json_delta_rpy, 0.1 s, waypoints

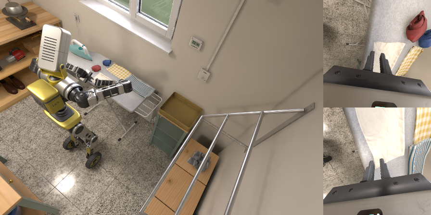R 389 -93 916, 48 2 -88, 88 3 48, 17. L 379 121 916, 49 2 -87, 87 4 49, 17. Base. Camera -334 -902 2195, 56 21 -80, 55 -81 18

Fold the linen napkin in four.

{"right": {"position": {"x": -1.2, "y": -0.1, "z": 2.7}, "rotation": {"roll": -2.1, "pitch": 0.7, "yaw": 6.1}}, "left": {"position": {"x": 1.2, "y": -2.7, "z": 12.8}, "rotation": {"roll": 1.8, "pitch": 2.0, "yaw": -6.4}}, "base": {"forward": -0.3, "left": 0.0, "turn_left": 0.0}}
